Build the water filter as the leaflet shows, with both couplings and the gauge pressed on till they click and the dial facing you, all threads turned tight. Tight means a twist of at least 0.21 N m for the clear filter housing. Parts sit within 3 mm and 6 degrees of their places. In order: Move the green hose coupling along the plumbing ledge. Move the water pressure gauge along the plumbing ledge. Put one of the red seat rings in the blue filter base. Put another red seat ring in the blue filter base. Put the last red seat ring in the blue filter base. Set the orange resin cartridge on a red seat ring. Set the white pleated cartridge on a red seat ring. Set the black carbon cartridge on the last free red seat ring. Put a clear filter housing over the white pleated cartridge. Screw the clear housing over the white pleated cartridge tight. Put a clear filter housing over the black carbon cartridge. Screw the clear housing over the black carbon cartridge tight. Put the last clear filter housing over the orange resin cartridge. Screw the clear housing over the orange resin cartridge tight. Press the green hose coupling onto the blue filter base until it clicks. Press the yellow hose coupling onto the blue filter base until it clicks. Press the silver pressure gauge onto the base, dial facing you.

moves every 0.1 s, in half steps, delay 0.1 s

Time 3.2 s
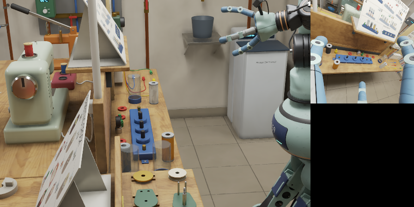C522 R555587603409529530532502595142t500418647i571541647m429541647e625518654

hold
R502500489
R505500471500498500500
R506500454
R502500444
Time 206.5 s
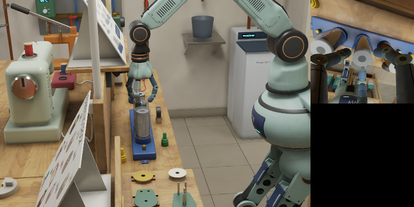C522 R485657645500600500538500593052t500466646i530517646m471517646e553543655

R500500500500612500500
R500500500500610500500
R501500502500584500500
R501500502500542500500
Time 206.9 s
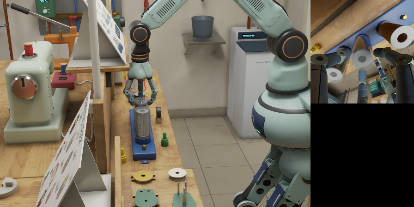C522 R485657645500600500591500541052t500466646i530517646m471517646e553543655

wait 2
Rt500516495i481490493m518487492
Rt500505498i493496498m506495498
Rt500499500i501500500m499500500
Rt500497500i503502500m498502500
R500500500t500496500i504503500m496503500
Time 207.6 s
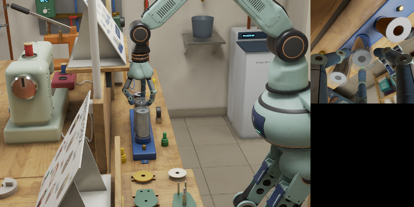C522 R485657645500600500593500536057t500463647i531518646m468518647e553543655

Rt500495500i506503500m495503500
Ri504502500
Rt500498500m498501500
R500498500500498500500
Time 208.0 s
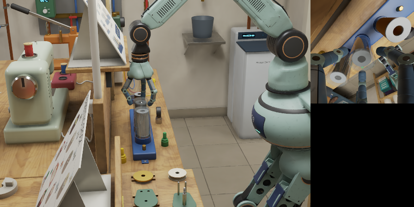C522 R485657645500600500593500536066t500459647i536520646m464521646e553543655

R500494500500486500500
R500490500500466500500
R500492500501436502500
R500496500501410502500
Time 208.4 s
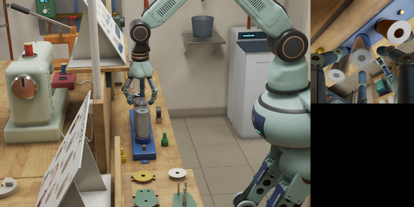C522 R485656645500600500581500559067t500458647i536520646m464521646e554542655

R500500500500396500500
R500502500500396500500
R500500500500394500500
R500500500502394499500
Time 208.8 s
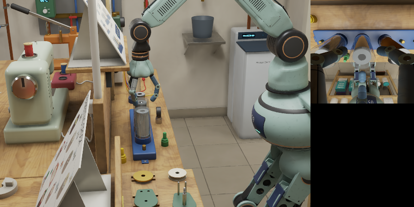C522 R485656645500600499516501599067t500458647i536520646m464521646e554542655

R500500500502396499500
R500500500500396500500
R500500500500396500500
R500500500500398500500
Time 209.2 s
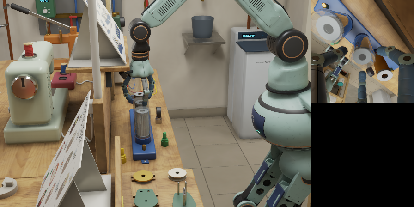C522 R485656645500600500441500580067t500458647i536520646m464521646e554542655

R500500500500398500500
R500500500500396500500
R500500500500396500500
R500500500500396500500
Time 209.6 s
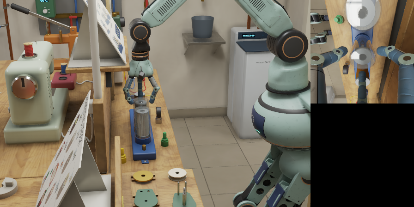C522 R485656645500600499401500515067t500458647i536520646m464521646e554542655

R500500500500396500500
R500500500503396501500
R500500500503396501500
R499500498500396500500
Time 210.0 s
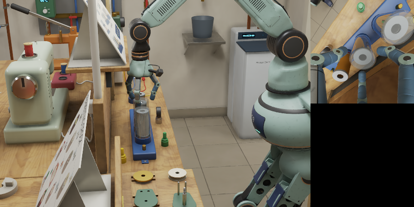C522 R485656645500600500420500440067t500458647i536520646m464521646e554542655

R500500500500398500500
R500500500500396500500
R500500500502394499500
R500500500503396501500
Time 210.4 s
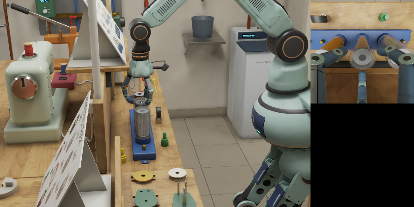C522 R485656645501600500485500401067t500458647i536520646m464521646e554542655

R500500500500396500500
R500500500500398500500
R500506500500422500500
R500510500500452500500
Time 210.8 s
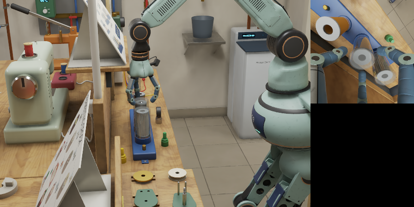C522 R485656645500600500547500412067t500458647i536520646m464521646e554542655

R500508500500476500500
hold
R500500500
Rt500506500i495497500m505497500
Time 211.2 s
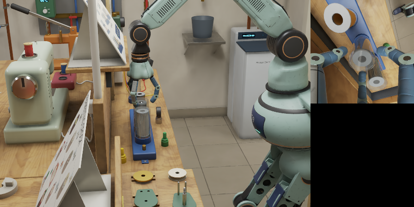C522 R485657645500600500561500421067t500458647i536520646m464521646e553543655

Rt500502500i498499500m502499500
Rt500508498i490494498m511494498
Rt500505500i496498500m504498500
Ri496498500m504498500
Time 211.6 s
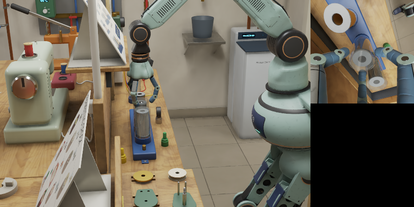C522 R485657645500600500561500420054t500464646i530517646m470518646e553543655

Rt500502500i496498500m505497499
Rt500510497i486492496m515491495
Rt500517494i477487491m524486490
R500500500500508500500t500519493i476487489m525486489
R500500500500544500500m524486489
R500500500500584500500t500518494i477488490
